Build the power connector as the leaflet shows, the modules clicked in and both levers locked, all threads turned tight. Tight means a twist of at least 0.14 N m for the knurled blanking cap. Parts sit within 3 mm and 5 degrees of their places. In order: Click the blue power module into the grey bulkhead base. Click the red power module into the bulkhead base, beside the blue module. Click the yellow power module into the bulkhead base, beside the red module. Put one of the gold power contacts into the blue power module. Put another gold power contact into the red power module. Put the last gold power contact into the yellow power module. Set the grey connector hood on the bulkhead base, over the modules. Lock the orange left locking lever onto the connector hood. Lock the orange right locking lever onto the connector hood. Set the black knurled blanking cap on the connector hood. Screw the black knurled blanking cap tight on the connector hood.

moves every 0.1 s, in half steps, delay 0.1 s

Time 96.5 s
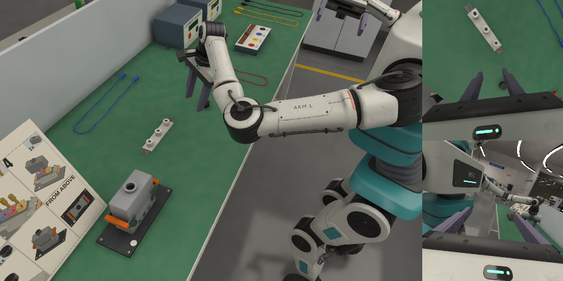C546 R610612493460507409409486539128e703633528 L497670465488599506445488583058e526617394

L534534574491516484500
L520532547496510491500
L509526523499506496500
L503514508
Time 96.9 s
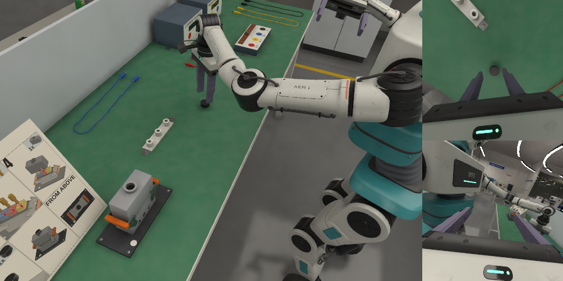C546 R611612493460507409409486539128e703633528 L504677479500600500454500589058e532616410

hold
hold
L499500498500500500500
hold
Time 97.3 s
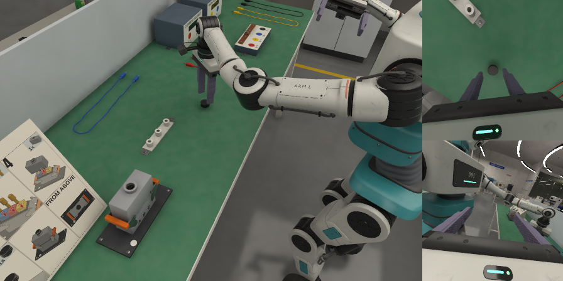C546 R611612493460507409409486539128e703633528 L504678479500600500454500589058e532616410

L500502500
L498512501
L497524499
L500530500
L500530500
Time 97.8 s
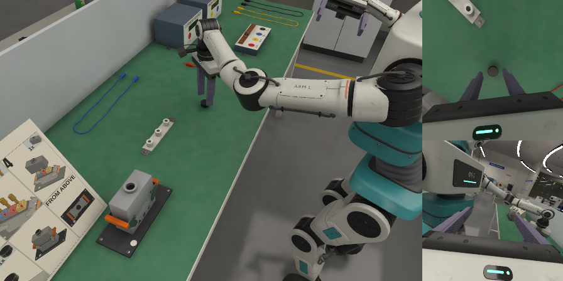C546 R611612493460507409409486539128e703633528 L504682479500600500454500589058e532618410

L500524500
L500516500
L501508502
hold
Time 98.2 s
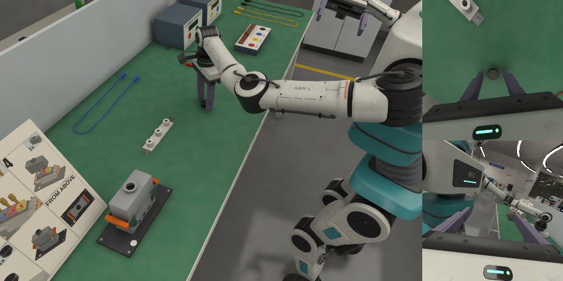C546 R611612493460507409409486539128e703633528 L504686479500600500454500589058e533619410

hold
hold
L499498498500500500464
hold
L500500500
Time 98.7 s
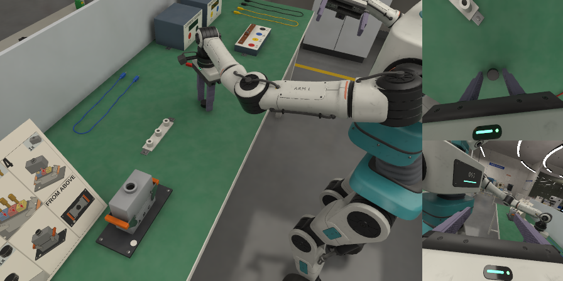C546 R611612493460507409409486539128e703633528 L504686479500600500454500589058e533619410

hold
hold
hold
L499486498500498500500
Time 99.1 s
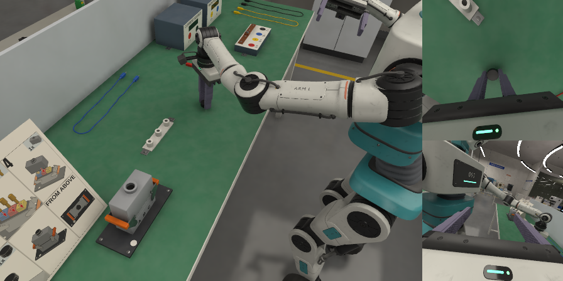C546 R611612493460507409409486539128e703633528 L504686479500600500454500589032e533619410

L498460497501496502500
L489436476506488505500
L475424442511480509500
L461428415513476513500
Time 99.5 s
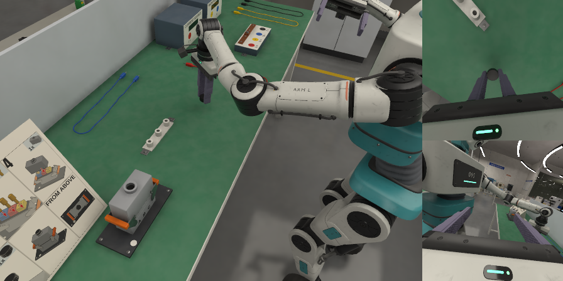C546 R611612494460507409409486539128e703633528 L501674473495600505447493584032e528617399

L454438401516474516500
L451448393515474519500
L450458389514474517500
L449462387511474516500
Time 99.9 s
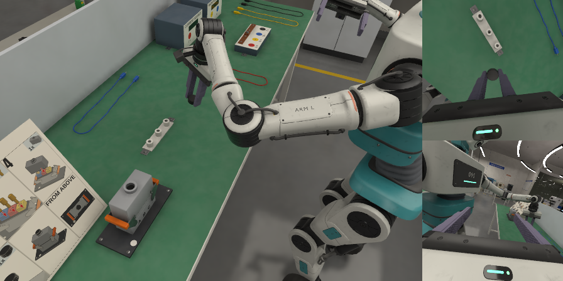C546 R611612493460507409409486539128e703633528 L490662450479597515433475570032e523615370

L451466386507474514500
L452468385504474509500
L453472382499474503500
L455476381498474497500
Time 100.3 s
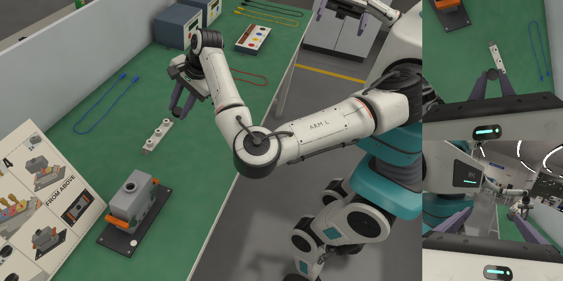C546 R611612493460507409409486539128e703633528 L479654425469594513423467555032e527610348

L456478380496474491500
L459480380494474485500
L461482379494472480500
L461484379494474477500
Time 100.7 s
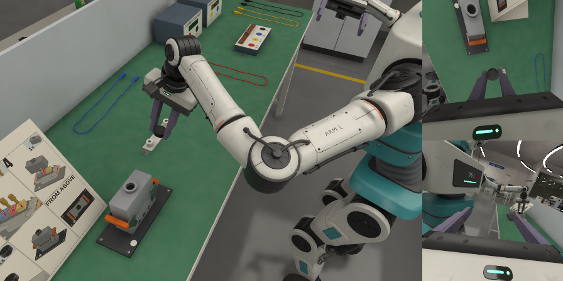C546 R611612493460507409409486539128e703633528 L470650398478597504410478538032e530604339

L462486381497474475500
L464490387497474475500
L465494396496476481500
L472500413498482487500
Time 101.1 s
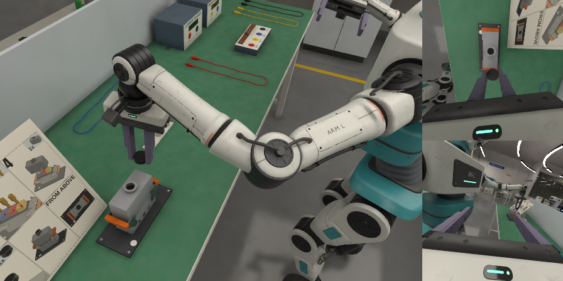C546 R610612493460507409409486539128e703633528 L462647373496600501402496520032e529602341

L480506439497486492500
L487512463498492497500
L493516486
L496514498
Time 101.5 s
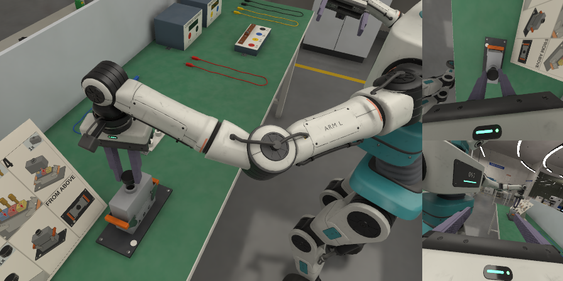C546 R611612493460507409409486539128e703633528 L459650363500600501401500514032e528601343

L499508503498500501500
L501504502
hold
hold
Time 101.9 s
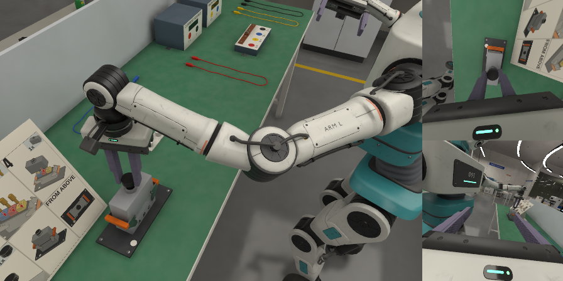C546 R611612493460507409409486539128e703633528 L459651363500600500401500514032e528602343

hold
L500508500
L500516500
L500516500
L500514500
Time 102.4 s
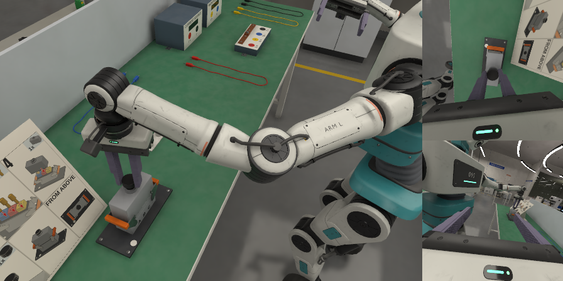C546 R611612493460507409409486539128e703633528 L458653363500600500401500514032e529603342

L500510500
L502506499
hold
hold
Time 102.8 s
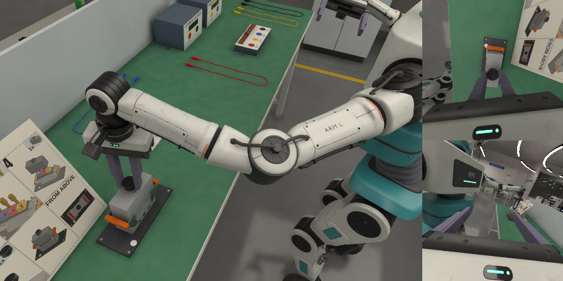C546 R611612493460507409409486539128e703633528 L458654363500600500401500514032e529603342

L500500500
hold
hold
hold
L500504500500542500504
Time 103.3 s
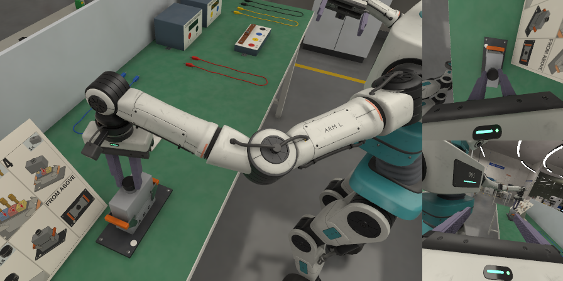C546 R611612493460507409409486539128e703633528 L458654363500600500401500514032e529603342

L502506499500586500500
L502506499500600500500
L502506499500602500500
L502506499500602500500
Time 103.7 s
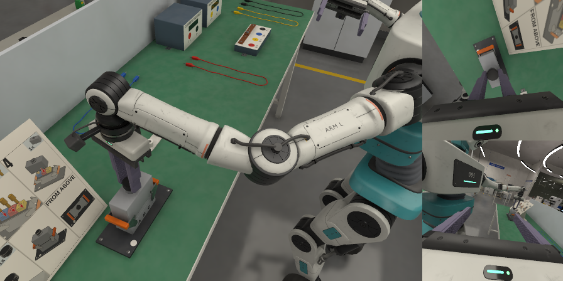C546 R611612493460507409409486539128e703633528 L458654363499600500433499574033e529602342

L502506499499602498500
L502506499499602498500
L502506499500602500500
L503506498500602500500
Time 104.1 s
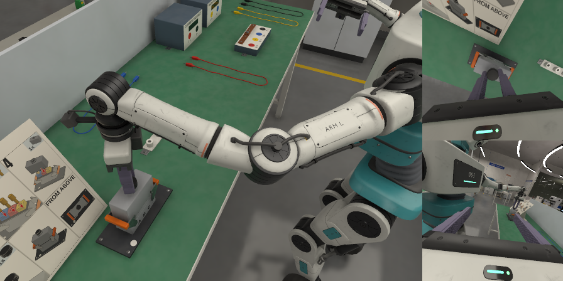C546 R611612494460507409409486539128e703633528 L458654364499600500504500600033e529602341

L502506499499602498500
L501506497499602498500
L502506496499602498500
L502504496500602500500
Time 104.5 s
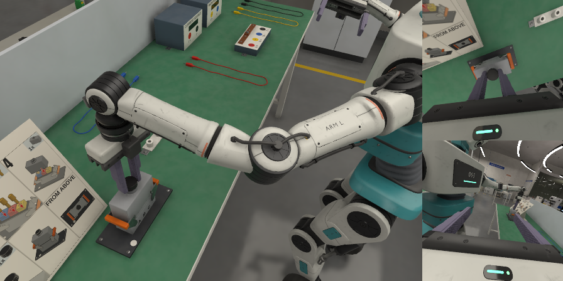C546 R611612494460507409409486539128e703633528 L458654364500600500573500568033e529601341

L502504496500602500500
L501504497499602498500
L501504497499600498500
L501504497500600500500
